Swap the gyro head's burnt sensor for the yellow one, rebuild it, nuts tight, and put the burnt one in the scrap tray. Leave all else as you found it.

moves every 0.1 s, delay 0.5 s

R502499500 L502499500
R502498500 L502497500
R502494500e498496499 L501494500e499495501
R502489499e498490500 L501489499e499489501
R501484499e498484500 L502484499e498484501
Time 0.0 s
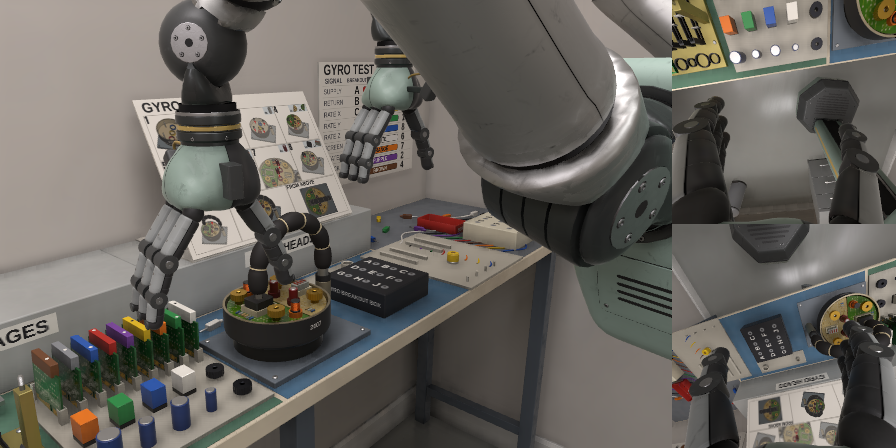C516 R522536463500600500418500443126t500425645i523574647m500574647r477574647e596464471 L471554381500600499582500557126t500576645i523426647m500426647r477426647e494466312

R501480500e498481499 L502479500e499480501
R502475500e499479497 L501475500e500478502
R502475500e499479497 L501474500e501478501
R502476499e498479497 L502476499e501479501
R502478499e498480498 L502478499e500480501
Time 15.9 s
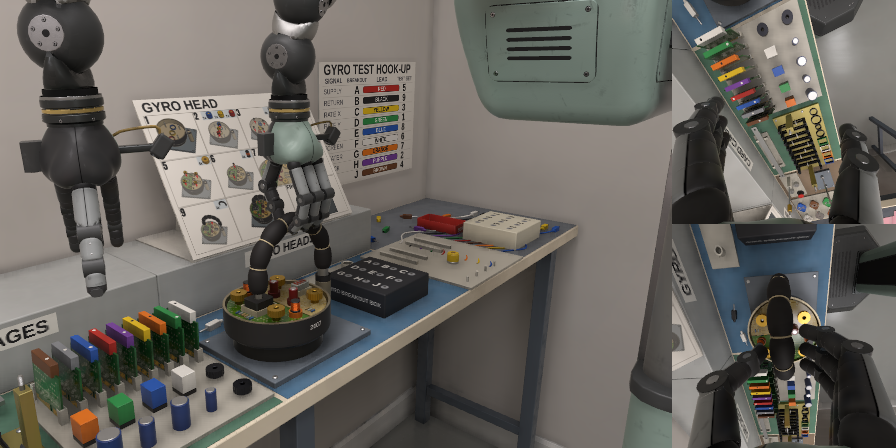C516 R483555454500600500575500433035t500472645i523525646m500525646r477525646e527434493 L434550397500600500536500407126t500576645i523426647m500426647r477426647e447454328

Ri500495500m500495500r500495500
Rt500505498i500498499m500498499r500498499
Rt500518494i500494497m500494497r500494497
Rt500529488i500488495m500488495r500488495
Rt500531485i500485494m500485494r500485494
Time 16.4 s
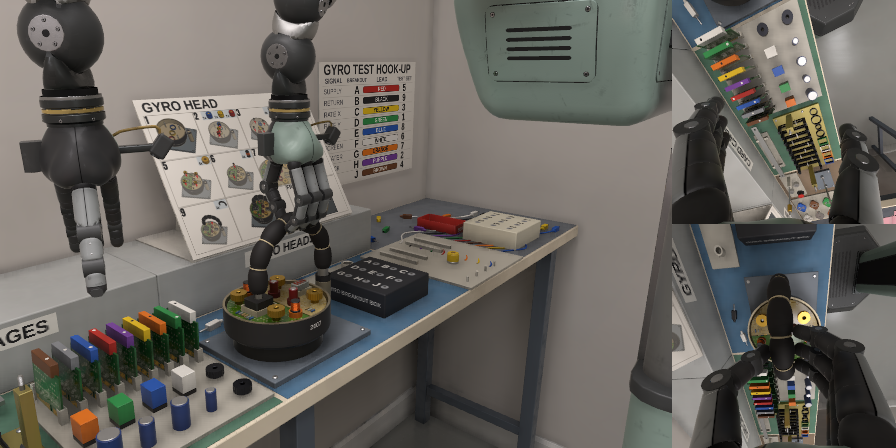C516 R483555454500600500575500433025t500476645i523518647m500518647r477518647e527434493 L434550397500600500536500407126t500576645i523426647m500426647r477426647e447454328

Rt500529486m500484494
Ri500484494r500484494
R502498500
R502496500
R502494500
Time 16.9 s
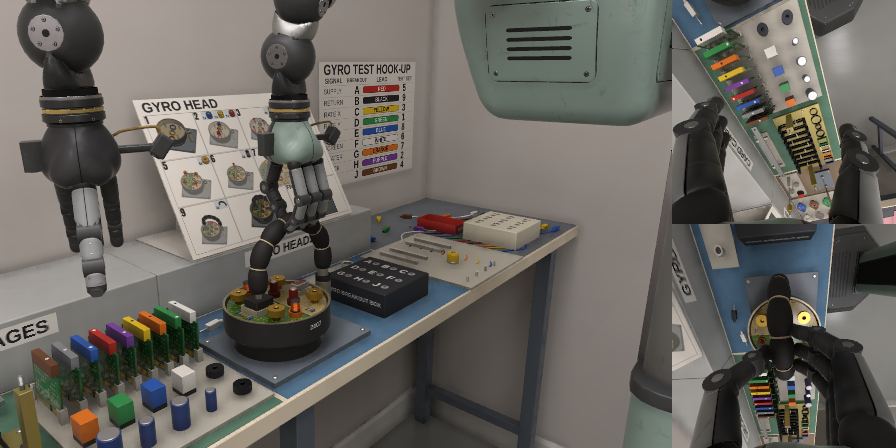C516 R483555454500600500575500433021t500479644i523517646m500517646r477517646e527434493 L434550397500600500536500407126t500576645i523426647m500426647r477426647e447454328

R502493500
R502490500
R502487500
R503483505
R506481513
R513483524
R519490539e523489525
R524497548e526492529
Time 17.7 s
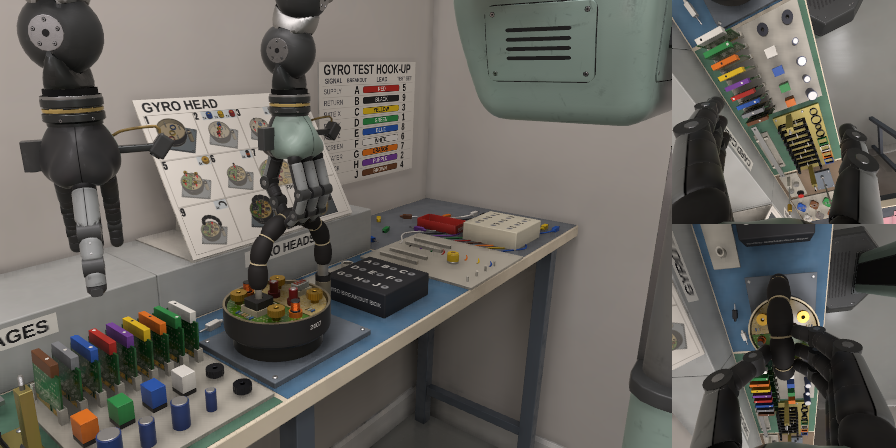C516 R484552454500600500575500433020t500479644i523517646m500517646r477516646e528432493 L434550397500600500536500407126t500576645i523426647m500426647r477426647e447454328

R525499551e529499535
R524500550e531508539
R524500549e534516541
R524500550500499499500e537520540
R524499550e538519535
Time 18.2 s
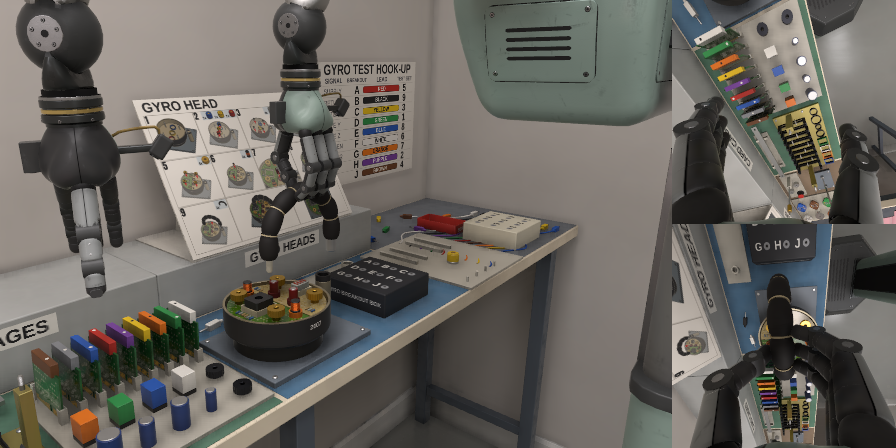C516 R488544464500600500575500433020t500479644i523517646m500517646r477516646e537426501 L434550397501600500536500407126t500576645i523426647m500426647r477426647e447455328

R522502543e533519528
R516507531
R510509517
R504504506
hold
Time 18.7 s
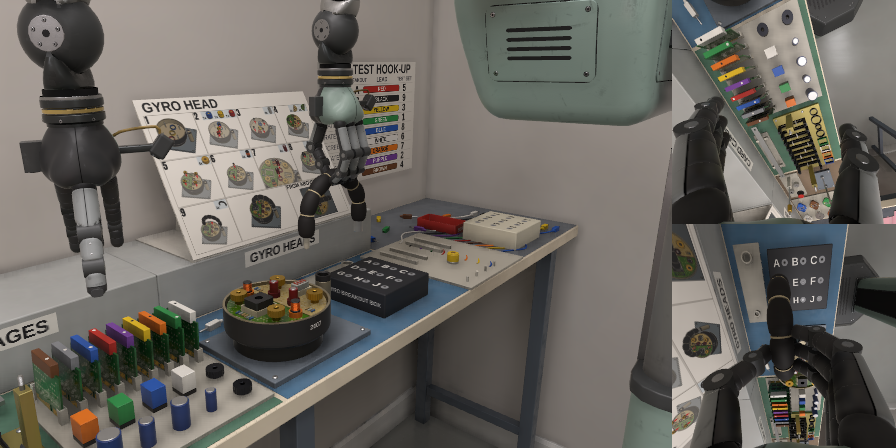C516 R501544492500600500575500434020t500479644i523517646m500517646r477516646e556430523 L434550397500600500536500407126t500576645i523426647m500426647r477426647e447455328

hold
R501499500
R497500503
R489502508
R481504512e487514499
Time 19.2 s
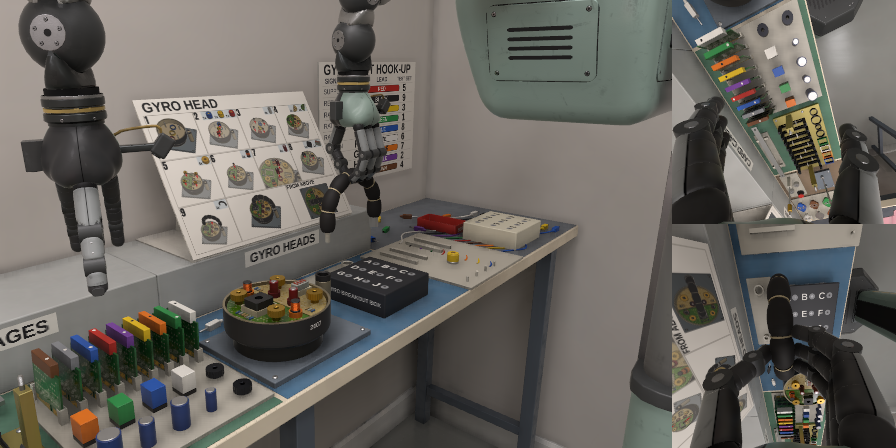C516 R508547507500600500575500434020t500479644i523517646m500517646r477516646e567437531 L434550397500600500536500407126t500576645i523426647m500426647r477426647e447455328

R476506514e485518499
R479512512
R485519509
R493525505
R498529502
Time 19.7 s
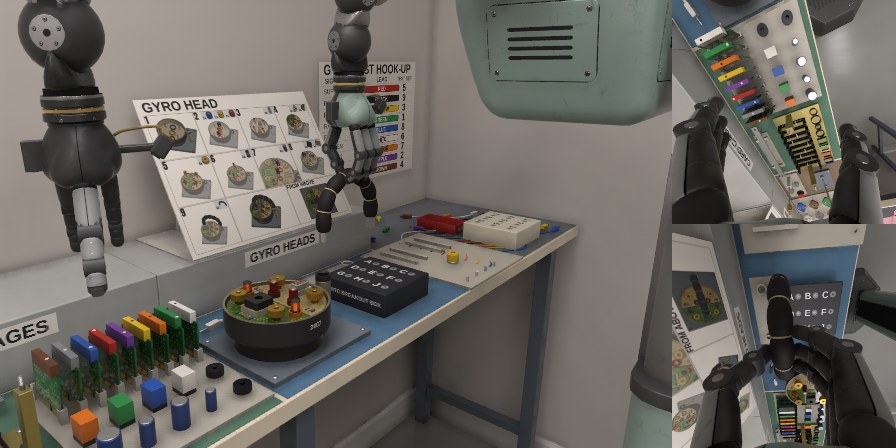C516 R505548509500600500575500434020t500479644i523517646m500517646r477516646e565437531 L434550397500600500536500407126t500576645i523426647m500426647r477426647e447455328

R501529500
R502526500
R502521500
R502515500
R502510500
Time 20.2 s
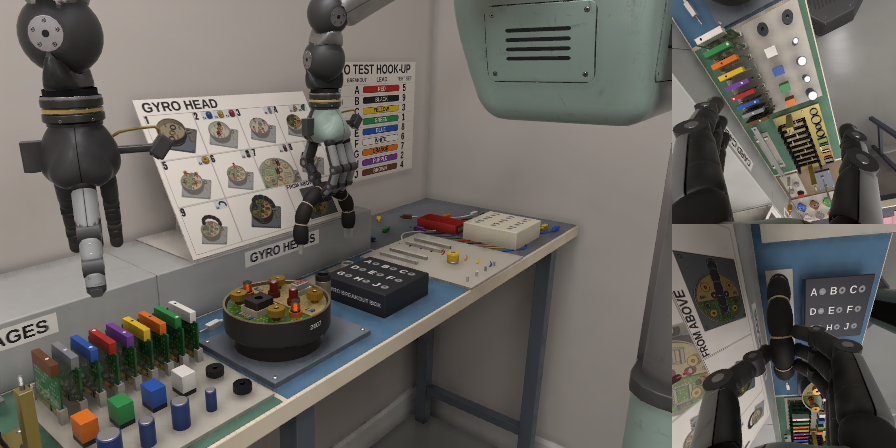C516 R495557514501600500575499434020t500479644i523517646m500517646r477516646e557447530 L434550397500600500536500407126t500576645i523426647m500426647r477426647e447455328

R502509500
R501507500
R501503500
hold
hold
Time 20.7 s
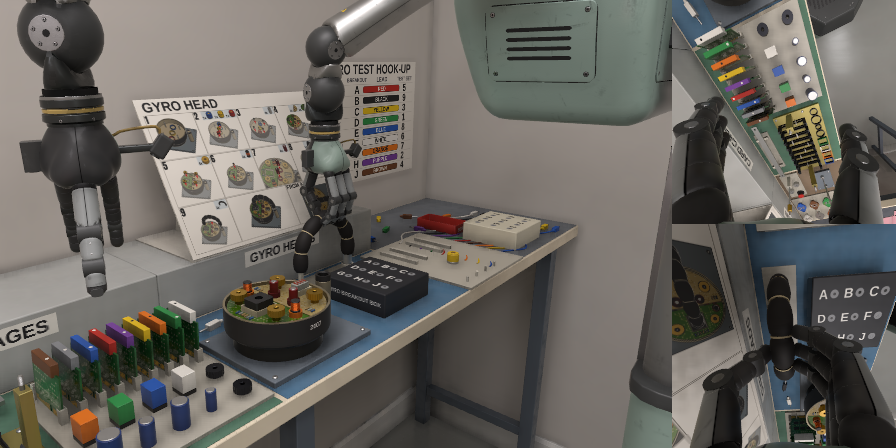C516 R495570514500600500575500434020t500479644i523517646m500517646r477516646e554455530 L434550397500600500536500407126t500576645i523426647m500426647r477426647e447455328

Rt500516494i500491497m500491497r500491497
Rt500502500i500499500m500499500r500499500
Rt500499500i500501500m500501500r500501500
hold
Rt500500499i500501500m500501500r500501500
Rt500500499i500501500m500501500r500501500
Rt500496500i500504500m500505500r500504500
Rt500491501i500512500m500511500r500512500
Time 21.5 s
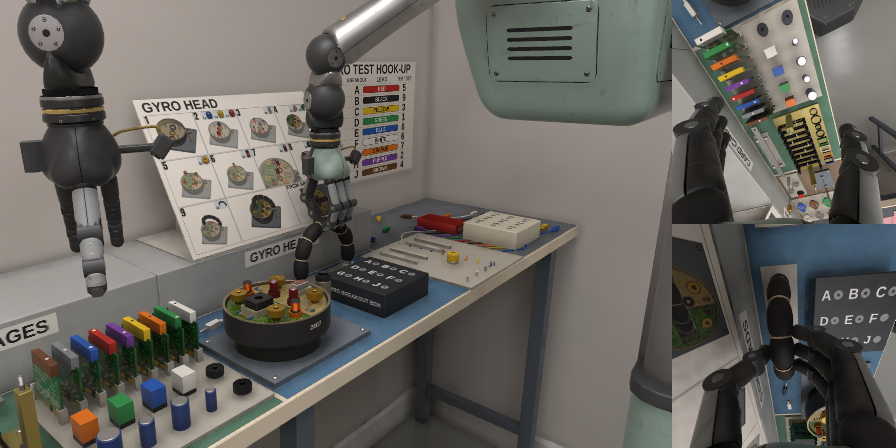C516 R495573515500600500575500434023t500477645i523517646m500518647r477517646e554457530 L434550397500600500536500407126t500576645i523426647m500426647r477426647e447455328

R502500500t500489501
Rt500493501r500507500
Rt500498500i500503500
hold
R501494500t500501500
R500484500e498488497
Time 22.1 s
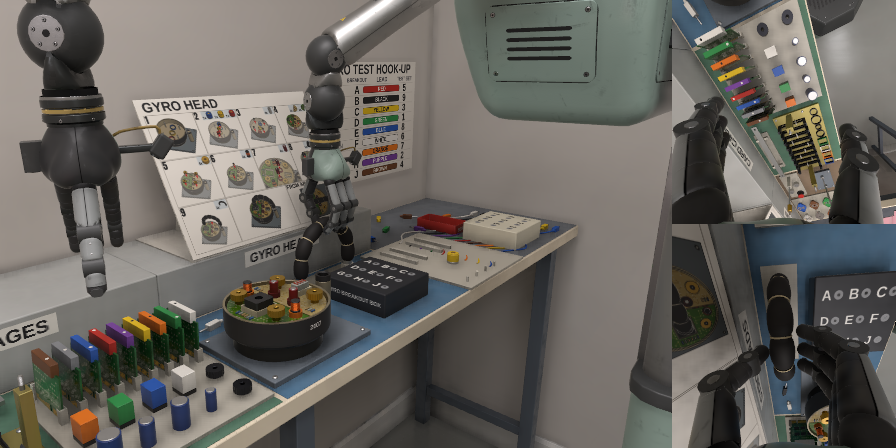C516 R495574514500600500575500434036t500472645i523525647m500525647r477525647e553457530 L434550397500600500536500407126t500576645i523426647m500426647r477426647e447455328

R500472501e503481499
R502463501e508478501
R513465502
R532478504
R548490506
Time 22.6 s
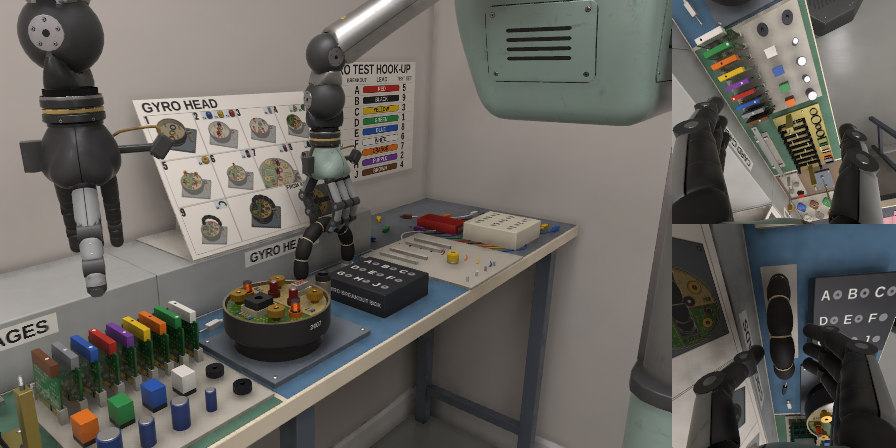C516 R495572514500600500575500434044t500468645i523530647m500530647r477529647e554457530 L434550397500600500536500407126t500576645i523426647m500426647r477426647e447455328

R553495506e546504519
R553497506e548507517
R553498506e549510514
R552497505e553513512 L503500502
R552497505 L508502507499500500500
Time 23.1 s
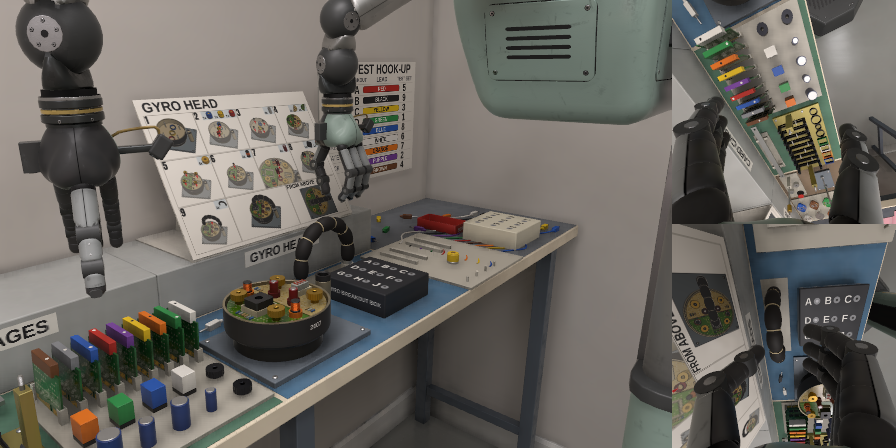C516 R504557516500600500575500434044t500468645i523530647m500530647r477529647e562446532 L434550396501600500536500407126t500576645i523426647m500426647r477426647e447454328

R550497506 L515504516
R547498505 L524507527498500499500
R539499504 L531509534497500499500
R525499503 L534510537496500499500e487495554
R513499501 L534511538496500498500
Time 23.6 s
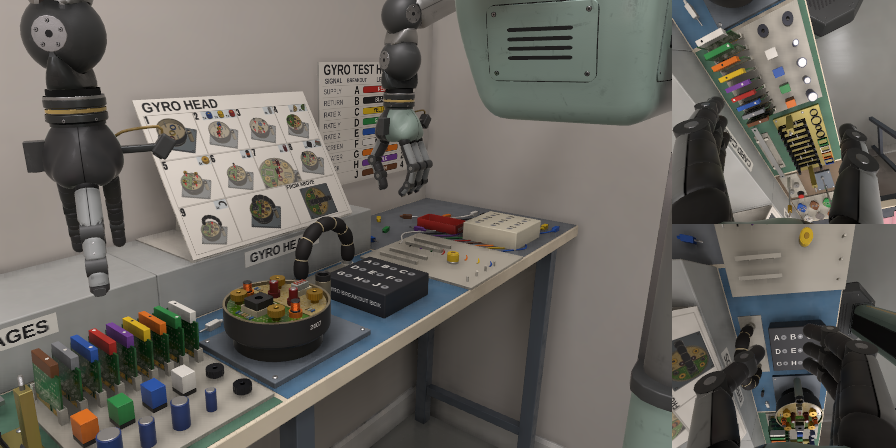C516 R532555519500600500575500434044t500468645i523530647m500530647r477529647e591450541 L435550397501600500536500407126t500576645i523426647m500426647r477426647e447454328

L534511538497500498500
R501499499 L535511538497500498500
L535511538497500499500
L535511537497500499500e505507557
L535511538498500499500e509507555
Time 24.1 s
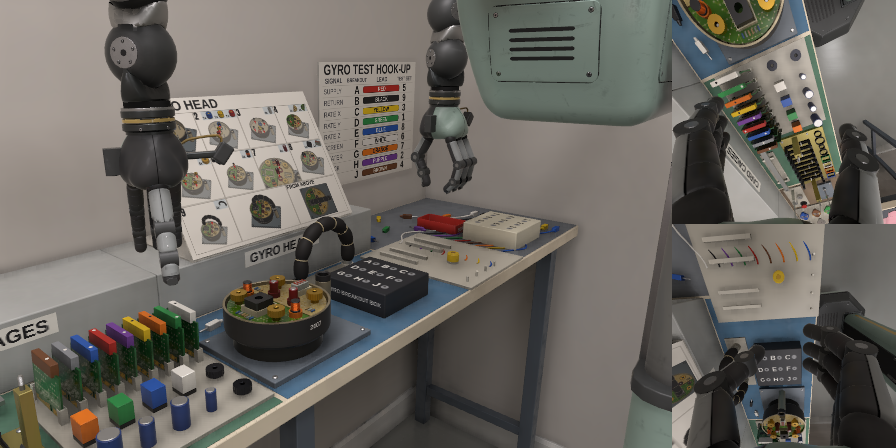C516 R552555521500600500575500434044t500468645i523530647m500530647r477529647e616454541 L449555414502600494536494407126t500576645i523426647m500426647r477426647e441453348

L535511538498501499500e513509554
L535511537497501498500
L532510535497500498500
L527509529498500499500
L520506522499500499500
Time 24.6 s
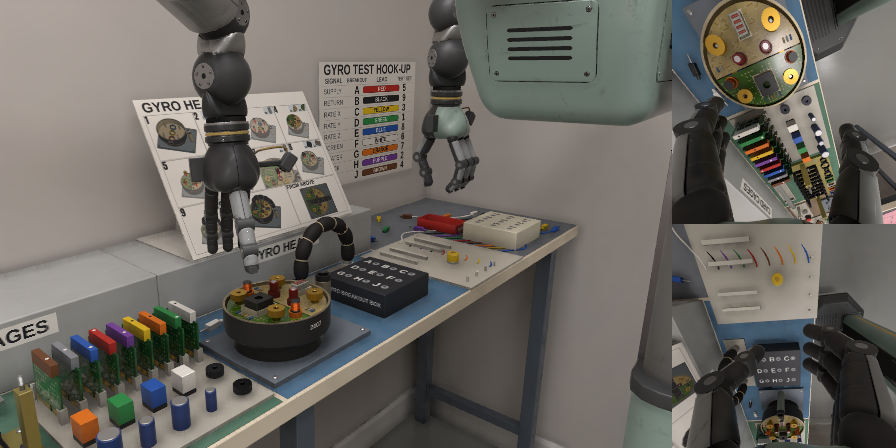C516 R553555521500600500575500434044t500468645i523530647m500530647r477529647e617454541 L468562435504599488536487408126t500576645i523426647m500426647r477426647e440456380

L513503512
L506501504500500500500
L502500500
hold
L500499499
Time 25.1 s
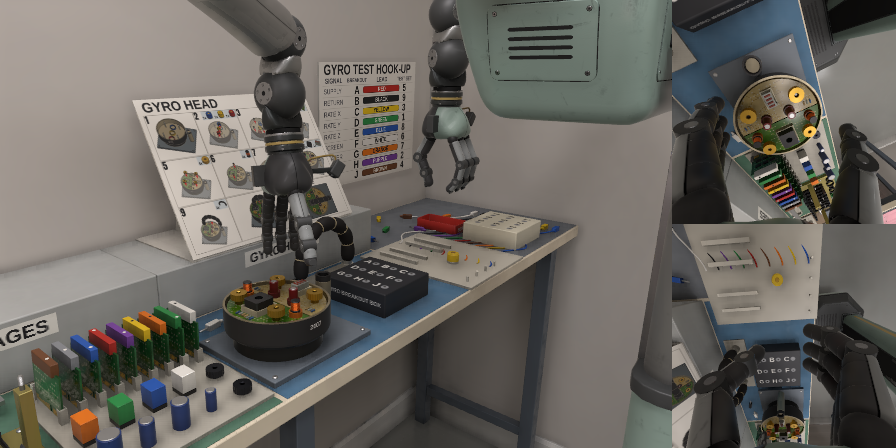C516 R553555522500600500575500434044t500468645i523530647m500530647r477529647e617454541 L485568454506598483535481408126t500576645i523426647m500426647r477426647e449462407

hold
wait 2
R500499498 L499500497
R499499498 L498500497
hold
hold
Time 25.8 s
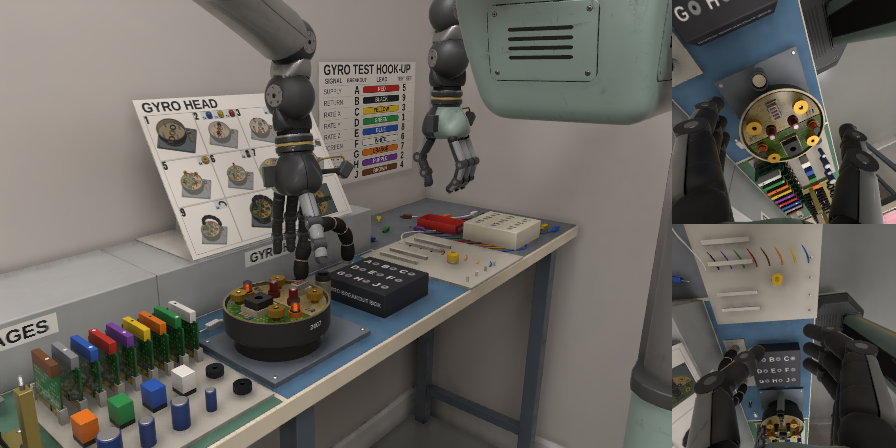C516 R553555522500600500575500434044t500468645i523530647m500530647r477529647e617454541 L488568457507598482535481408126t500576645i523426647m500426647r477426647e452464412

hold
Rt500497501i500505501m500503501r500505501
Rt500486504i500520503m500514503r500521503
Rt500473504i500551496m500530503r500548498
Rt500464500i500562484m500537499r500560486
Rt500468497i500544484m500530497r500550481
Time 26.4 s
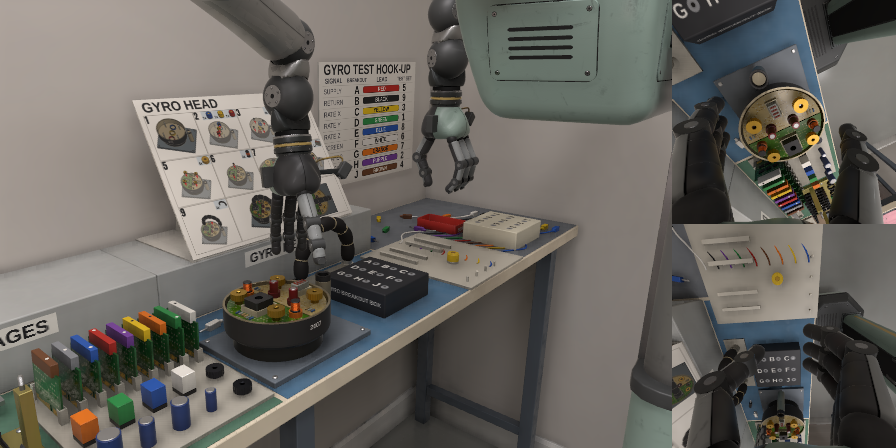C516 R552555521500600500575500434044t500468645i523530647m500530647r477529647e616454541 L487568457507598482535481408126t500576645i523426647m500426647r477426647e452464411

Rt500478496
Ri500510493m500507498r500513490
Ri500507495
Rt500499499i500506495
Rt500503499m500497500 L501505498500501500500
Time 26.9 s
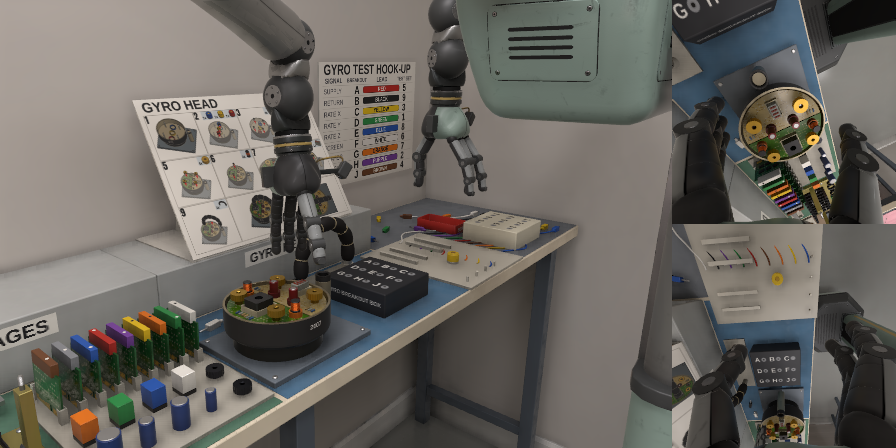C516 R552555521500600500575500434105t500440649i523585641m500563649r477583643e616454541 L487568457507598482535481408126t500576645i523426647m500426647r477426647e452464411

Rt500507499m500493500 L501513497500502500500
Rt500509499m500490500 L502517496e502509505
Rt500510500m500490500 L502517495e502508503
Rt500509500m500490500 L507513489
Rt500508500m500490500 L514508480
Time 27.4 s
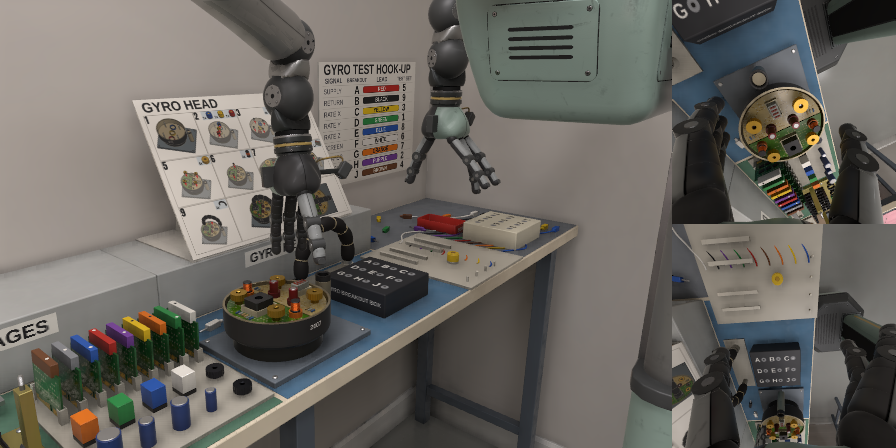C516 R552555521500600500575500434126t500425646i523601630m500574647r477602629e616454541 L487569457507598482535481408126t500576645i523426647m500426647r477426647e452464411

Rt500506500m500489500 L504504478
Rt500506500m500489500 L484502482
Rt500507500m500489500 L469500485
Rt500507499m500489499 L464500483r500510504
Rt500508499m500489499 L465500483r500513505e490494483
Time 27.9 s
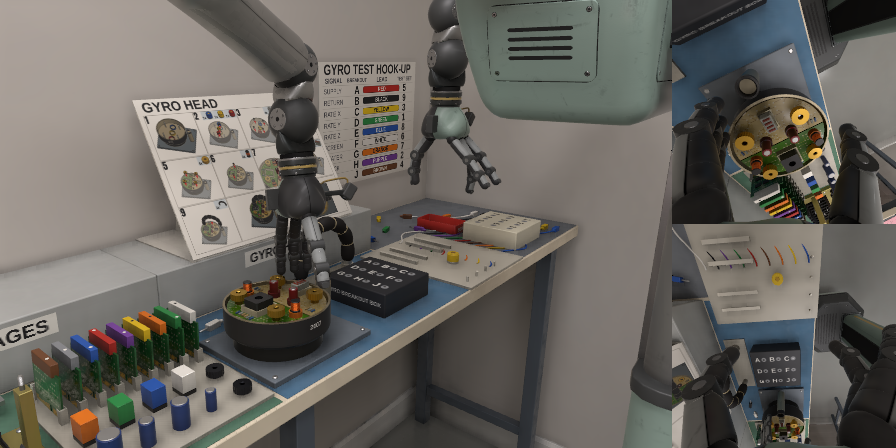C516 R552555522500600500575500434103t500438645i523602629m500559647r477602629e616454541 L490577453506598482534481408126t500576645i523426647m500426647r477426647e452468412

Rt500508500m500489500 L465500483m500510505r500505502e492493484
Rt500509500m500489500 L474500499m500509504r500500501
Rt500509500m500489500 L493500527i500511505m500503501r500498500
Rt500509500m500495500 L515499539i500504502
Rt500509500m500495500 L537499531i500501500m500499499
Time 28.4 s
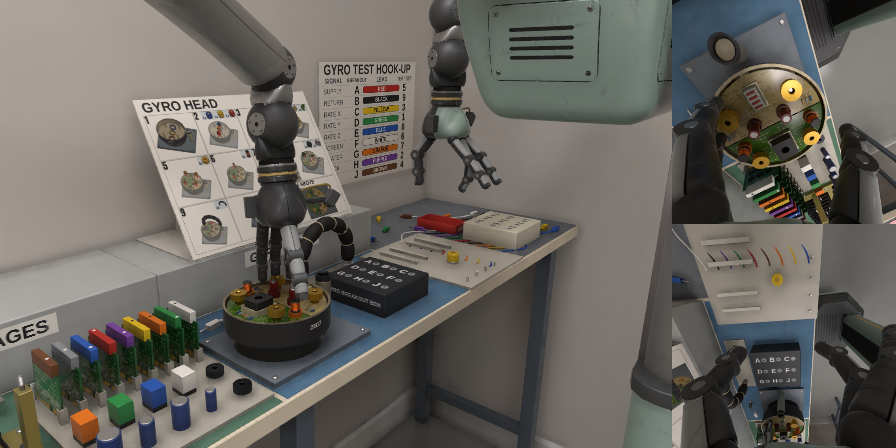C516 R553555522500600500575500434077t500447645i523602629m500542647r477602629e616454541 L480578446507598483532481407126t500576645i523425646m500417642r477425646e447468403

Rt500510500 L545499506e511505518
Rt500511500 L543499478m500499500e500503499
Rt500504499i500500501m500494499r500500501e498498500 L520499469e494501489
Rt500513497i500497503m500479494r500497503 L489499477
Rt500502500i500500501m500501500r500500501 L470499485
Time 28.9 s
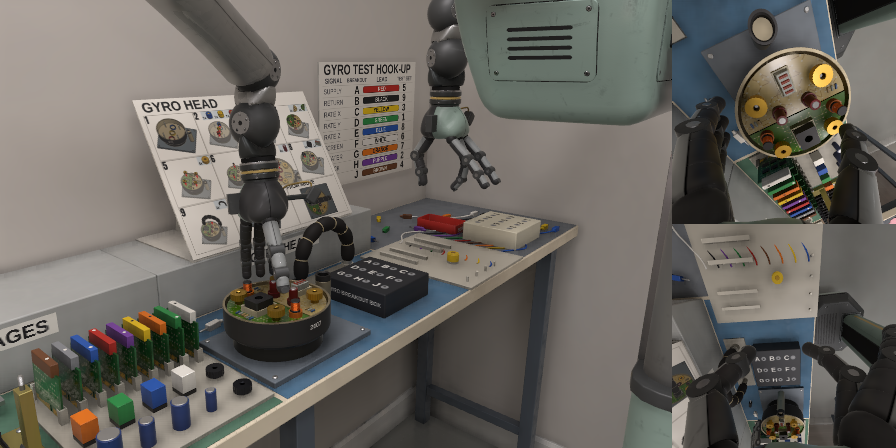C516 R552555521500600500575500434052t500459645i523602629m500529646r477602629e616454541 L477578455507598482533480408126t500576645i523427647m500427647r477426647e450468407

Rt500503500m500501501 L463501484r500510504
Ri500501499m500511503r500501499 L465500484r500514505
Ri500501499 L465500482m500511504r500506502
Rr500502498 L474500498m500510504r500500501
L491500526i500511505m500503501r500498500e512501525
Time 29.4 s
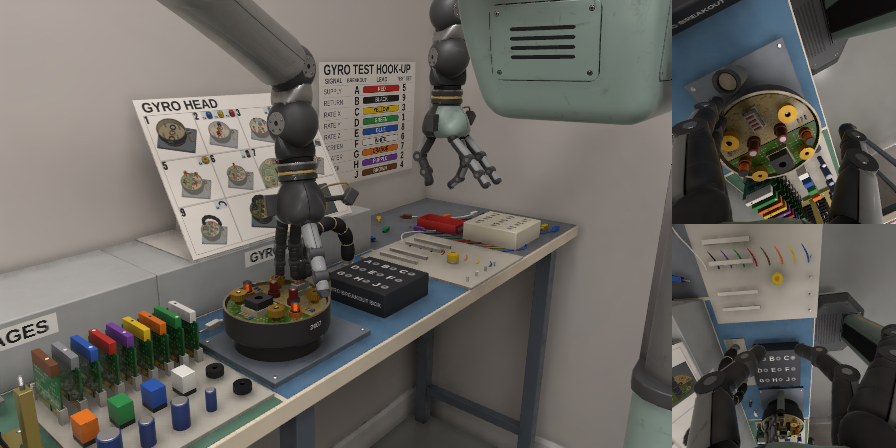C516 R553555521500600500575500434026t500472644i523601630m500515644r477602630e616453541 L487577449506598483532482407126t500576645i523426646m500426647r477415642e450469408

L514499539i500504502m500499500e519503539
L537499532i500501501e520505536
L546499507
L542498479
L519499469
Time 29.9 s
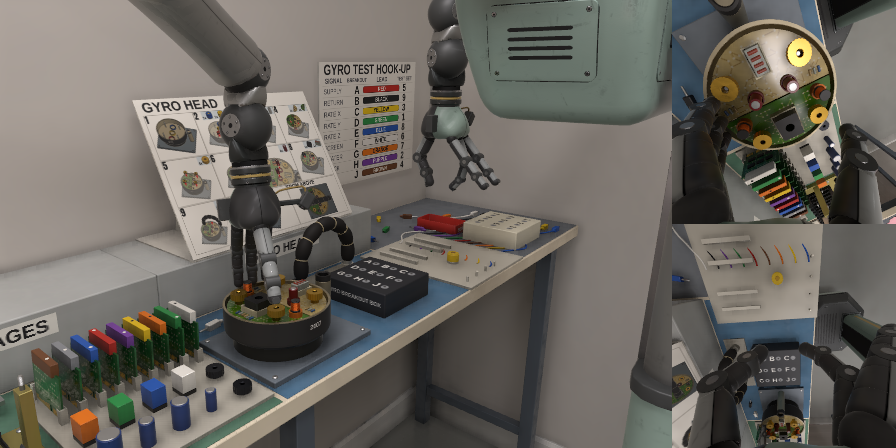C516 R552555521500600500575500434035t500472644i523601631m500525647r477601631e616454541 L472578446507598482533481408126t500576645i523424645m500428647r477427647e445467399

L489499477
L470500485
L462500484r500510504e490491480
L465500484r500514506
L465500482m500511505r500506503
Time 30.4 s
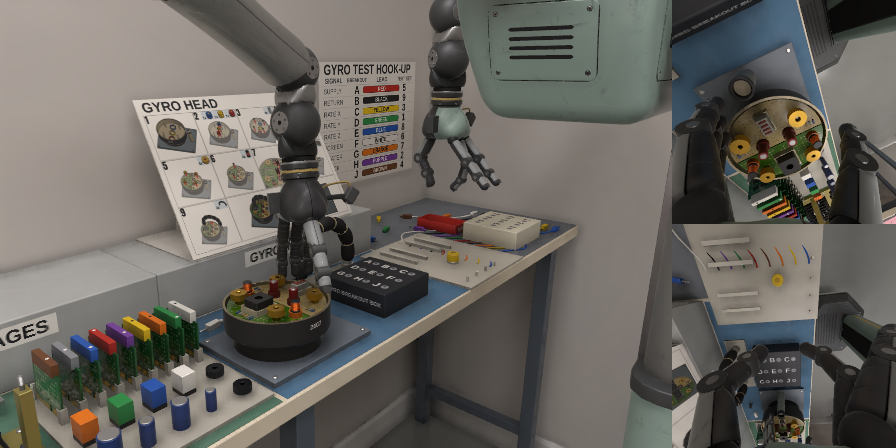C516 R553555522500600500575500434036t500472644i523601630m500526647r477601631e616454541 L491578451506598482533481408126t500576645i523426647m500426647r477426647e452470411

L472500498m500511504r500501500
L490500526i500511505m500503501r500498499
L514499539i500505502
L537499531i500501500
L546499507m500499500e512503520
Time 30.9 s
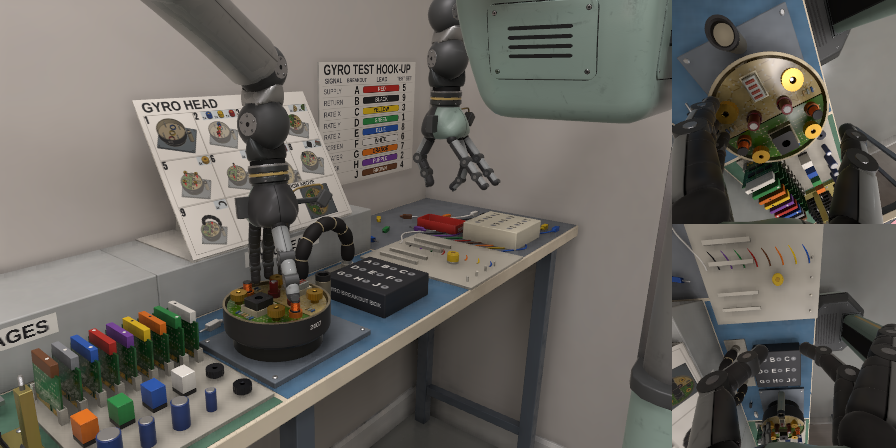C516 R553555522500600500575500434036t500472644i523601630m500526647r477601631e616453541 L477577446507598483531481407126t500576645i523418643m500422645r477427647e446467401

L542499478m500499500
L519498469
L489499477
L470500485
L463500485r500511505
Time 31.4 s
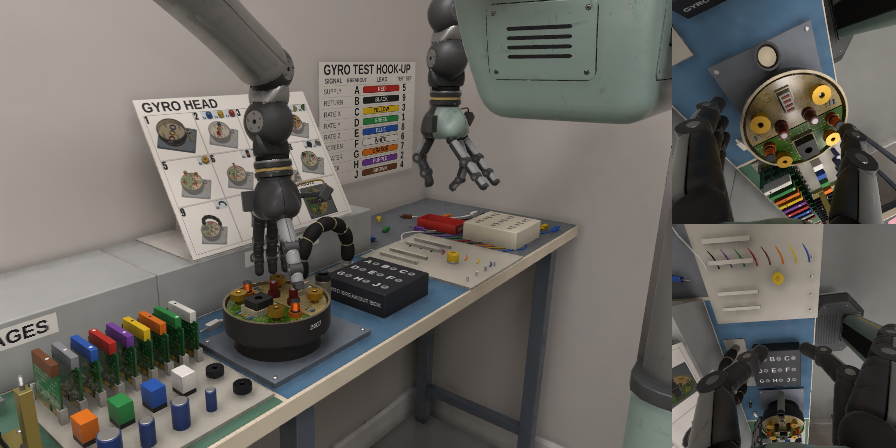C516 R552555522500600500575500434036t500472644i523601630m500526647r477601631e616453541 L483578457507598482533480408126t500576645i523427647m500427647r477426646e451469410

L465500484r500514506
L464500482m500510504r500506503
L473500498m500510504r500501500
L491500526i500511505m500503501r500498499e512499526
L514499539i500504502
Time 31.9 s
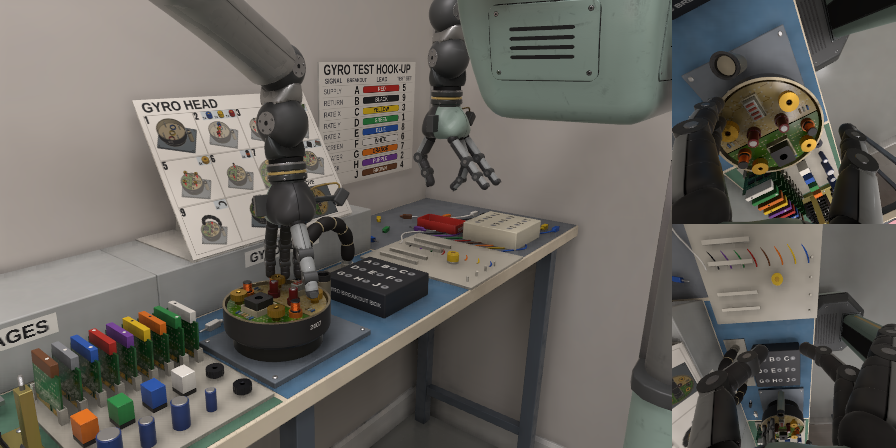C516 R553555522500600500575500434036t500472644i523601630m500526647r477601631e616453541 L484577448507598483531482407126t500576645i523426646m500421644r477419643e448469405

L537499531m500499500
L546499507
L542499478
L519499469e493499489
L489499478e491494485
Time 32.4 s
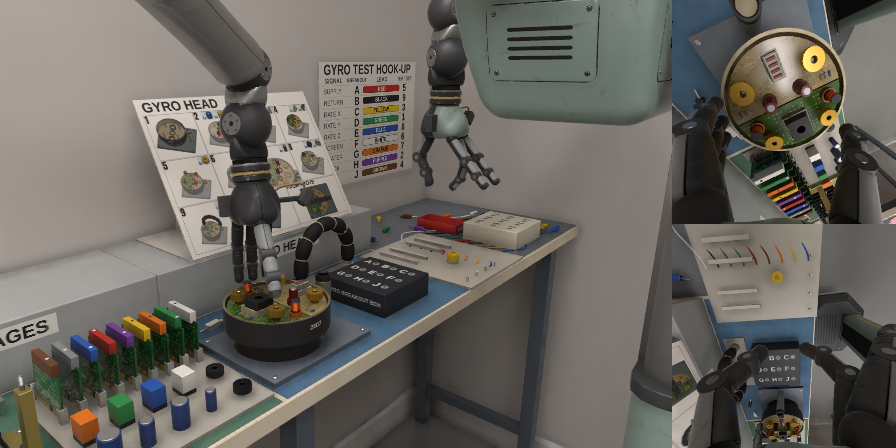C516 R552554521500600500575500434036t500472644i523601630m500526647r477601631e616453541 L473577451507598482533481408126t500576645i523426646m500427647r477427647e447467403

L470499485i500499500r500503502
L463500484r500510505
L464500484m500501500r500514506
L464500482m500510504r500507503
L474500498i500506502m500510504r500501500
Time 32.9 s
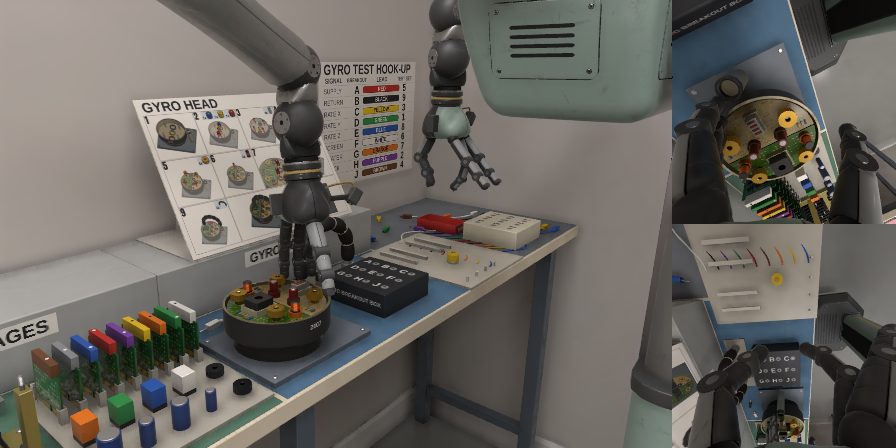C516 R553555521500600500575500434036t500472644i523601630m500526647r477601631e616453541 L491577450507598483532482407126t500576645i523426647m500426647r477420644e451470409

L491500526i500512504m500503501
L514499539i500504501m500500501r500498499
L537499532m500499500e520505536
L535499516m500499500e514503523
L517499504i500499500e506502511
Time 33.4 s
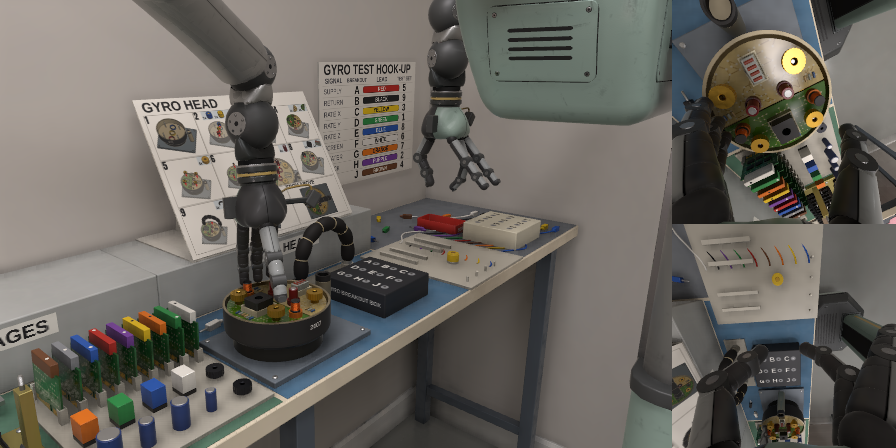C516 R552555521500600500575500434036t500472644i523601630m500526647r477601631e616454541 L473577444507598482533481407126t500576645i523420644m500425646r477428647e445467399

hold
hold
hold
hold
hold
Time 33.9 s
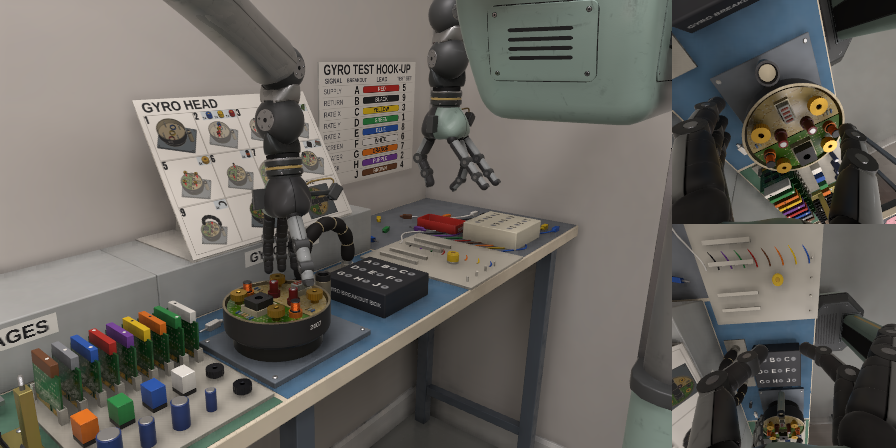C516 R553555522500600500575500434036t500472644i523601630m500526647r477601631e616454541 L484577458506598481534480408126t500576645i523427647m500426647r477427647e453469412

R502500499 L501499500
hold
hold
L503500496
R500499499 L516500482
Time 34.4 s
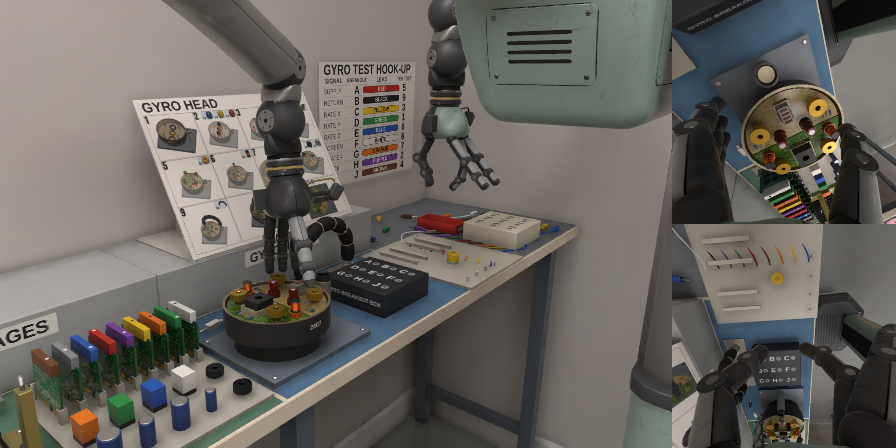C516 R552555521500600500575500434036t500472644i523601630m500526647r477601631e617454541 L484577458506598482534481408126t500576645i523426647m500426647r477427647e453469413

L525499469
L507499472
L482499482
L467499485r500506503e490493483
L465500484r500513506e491492482
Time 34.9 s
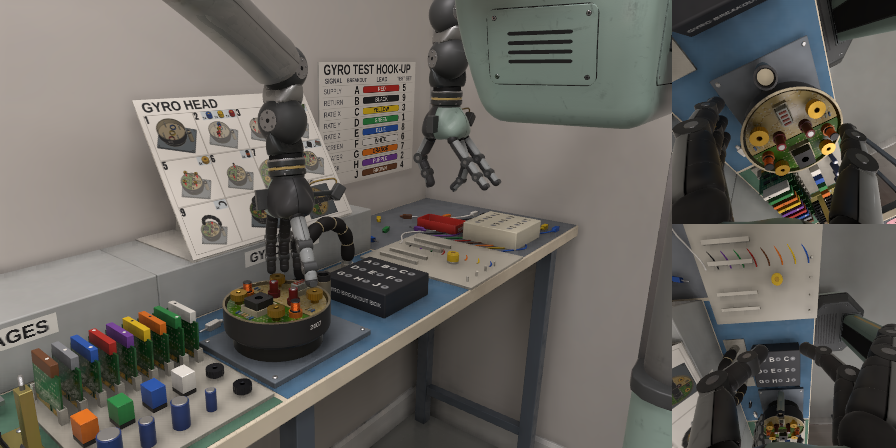C516 R553555521500600500575500434036t500472644i523601630m500526647r477601631e617454541 L485577457506598482534481408126t500576645i523426647m500426647r477426647e453469413

L463500482r500511505e491495481
L468500487m500511504r500503501e493496487
L480500509i500509504m500506502r500499500
L500499535i500508503m500501500r500498499
L525499538i500502501
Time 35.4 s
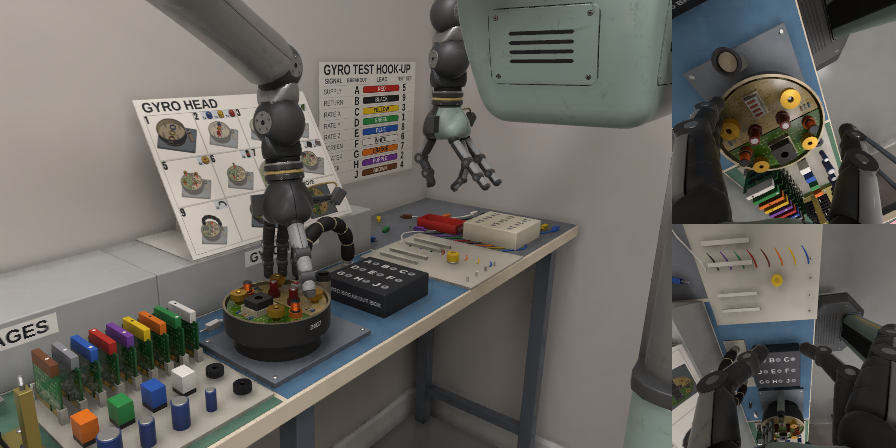C516 R553555522500600500575500434036t500472644i523601630m500526647r477601631e617454541 L483577448507598483531481407126t500576645i523426647m500418643r477422645e448469404

L543499523
L545499495e507504511
L535499472e497502496
L507499471
L480499482
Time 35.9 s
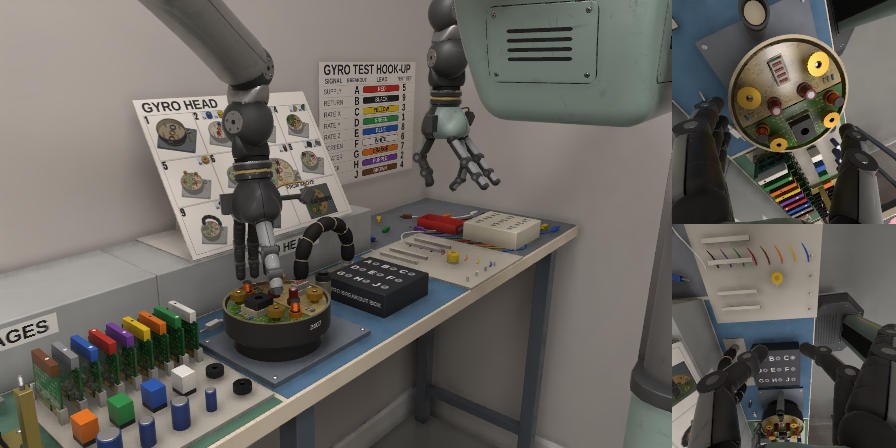C516 R552555521500600500575500434036t500472644i523601630m500526647r477601631e617454541 L474577453507598482533481408126t500576645i523426647m500427647r477427647e448468404

L465500485
L465500484r500513506
L463500482r500511505
L468500486m500511505r500503501
L478498502i500508504
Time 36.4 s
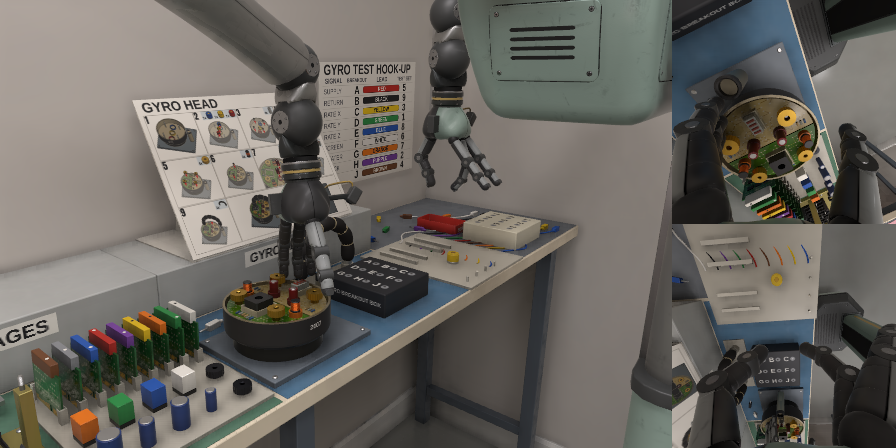C516 R553555521500600500575500434036t500472644i523601630m500526647r477601631e617454541 L490577449507598483532482407126t500576645i523426647m500426646r477418643e450470408

L493494522i500507503m500502501r500498499e509495521
L505486524i500502501
L511482513500502501500m500499500
L510487503502511500500
L505495495504522499500
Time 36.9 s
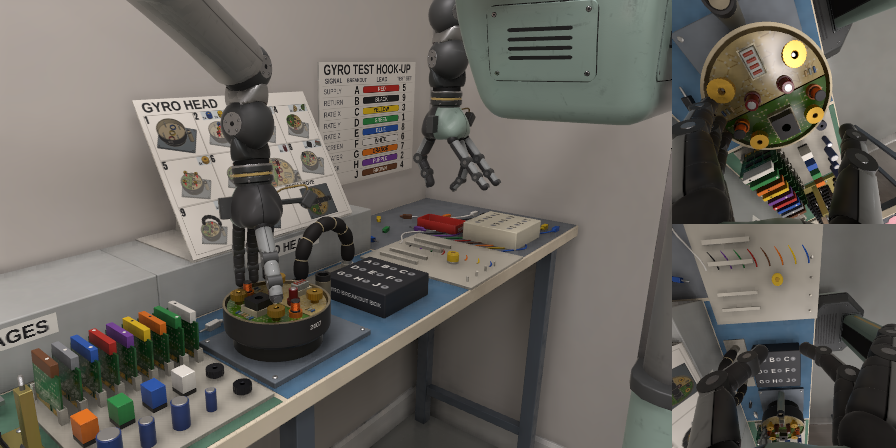C516 R553555521500600500575500434036t500472644i523601630m500526647r477601631e616454541 L472577444507598482533481408126t500576645i523423645m500426646r477428647e445468398

L503499491505532498500
L503499492506538499500
L504499493506540500500e499488497
L505500493505540500500e502487501
L505499493504540501500
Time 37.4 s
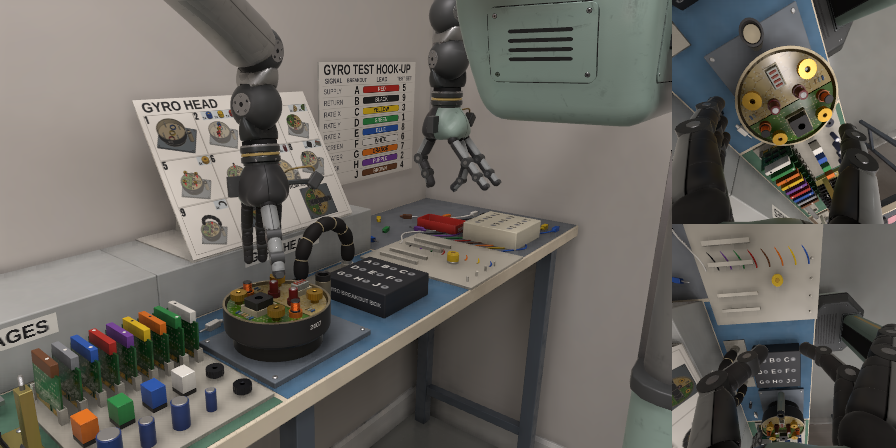C516 R553555522500600500575500434036t500472644i523601630m500526647r477601631e617454541 L475571452505598482526482405126t500576645i523426647m500426647r477426647e448464404

L505499492503540502500
L504499491502541502500
L504500491501540503500
L504500492501540504500
L505499492500540504500e500499500
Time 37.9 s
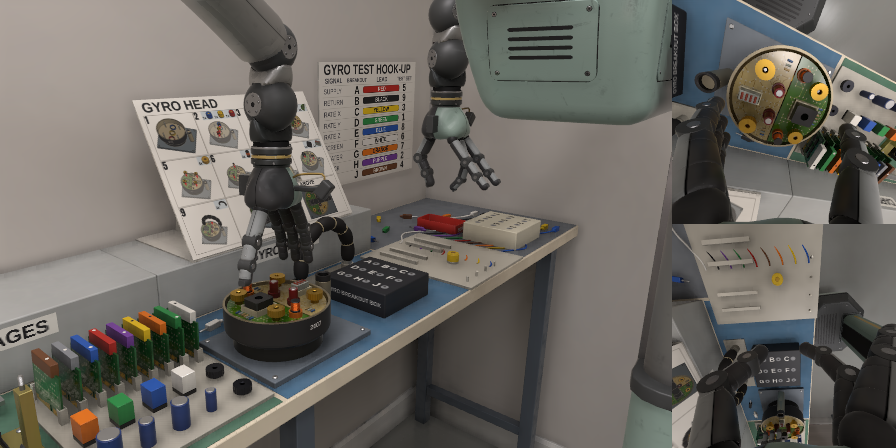C516 R553555522500600500575500434036t500472644i523601630m500526647r477601631e617454541 L477571448497600491451491413126t500576645i523426647m500426647r477426646e447458402

L505499491499540505500e499501499
L504500492499538505500e502498503
L503500494499530504500e503496504
L502499496499519503500e502498503
L501499497499509502500
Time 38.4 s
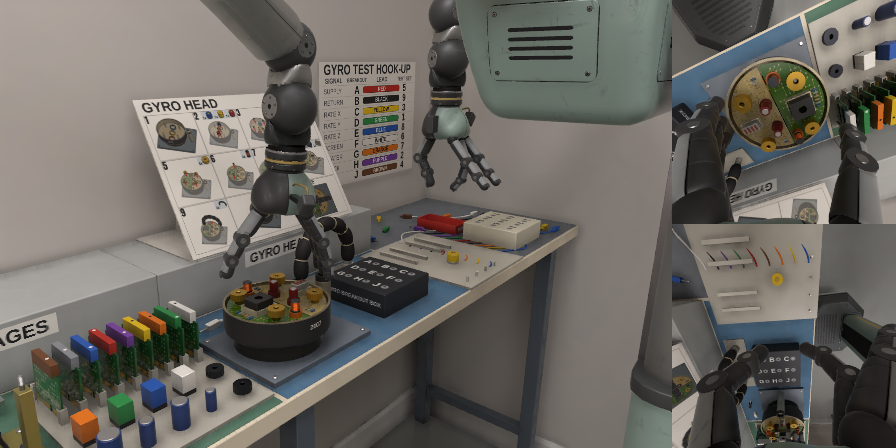C516 R553555522500600500575500434036t500472644i523601630m500526647r477601631e617454541 L479571445487599500405488473126t500576645i523426647m500426647r477426646e448454403

hold
hold
hold
hold
hold
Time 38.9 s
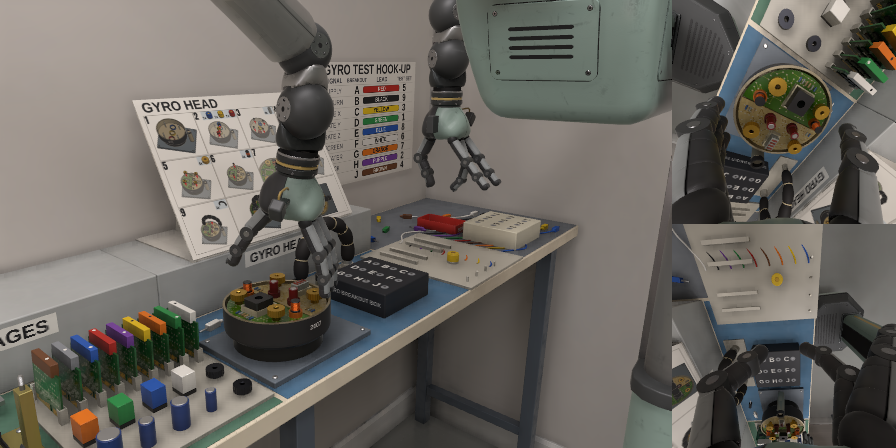C516 R553555522500600500575500434036t500472644i523601630m500526647r477601631e617454541 L480571442482598505405481526126t500576645i523426647m500426647r477426646e449452403

L500499498
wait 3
L498510499501501500500e496515496
L494520499e492527491
L484517497e491520485
L476509499e490513479
L487503510e496514493
L503500522e505511514
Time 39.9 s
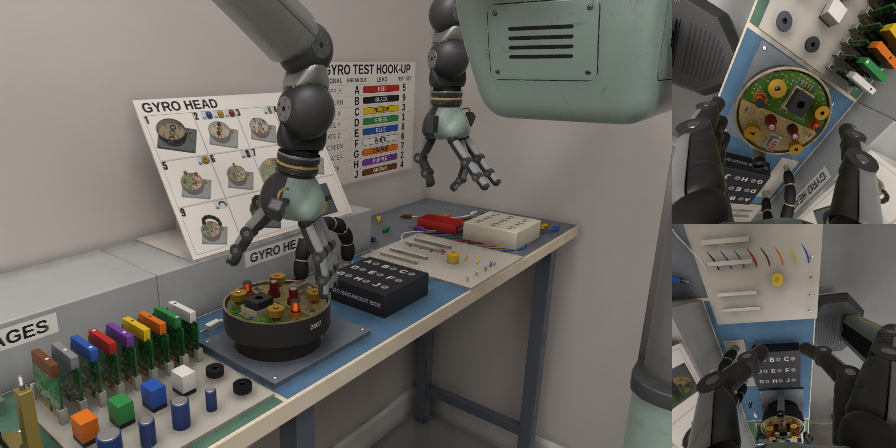C516 R553555522500600500575500434036t500472644i523601630m500526647r477601631e617454541 L480571442481598505406481527126t500576645i523426647m500426647r477426646e449452404

L512499532
L512498541
L509499537r500512506
L510498534m500509504
L521498510m500510504r500502501
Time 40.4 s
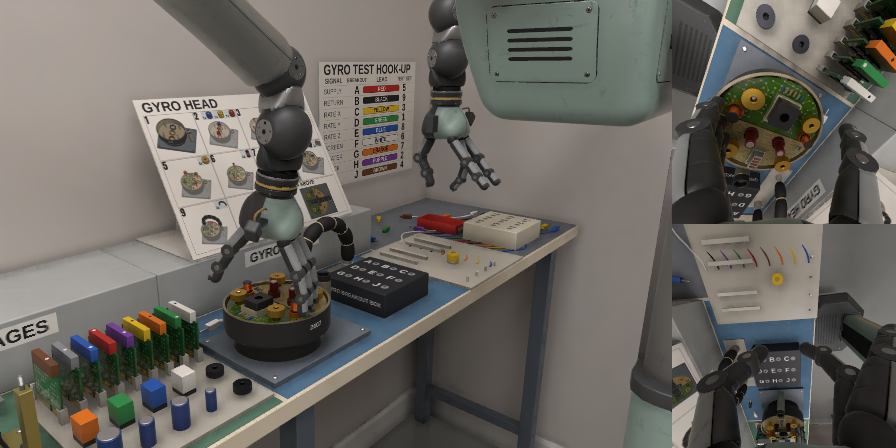C516 R552555521500600500575500434036t500472644i523601630m500526647r477601631e617454541 L473578443482598505406481528126t500576645i523426647m500426647r477426646e445462397

L529499479i500510504m500503501
L517499458i500504501r500499499e492499489
L493499452i500501500m500499499
L469499465
L457500484i500499500
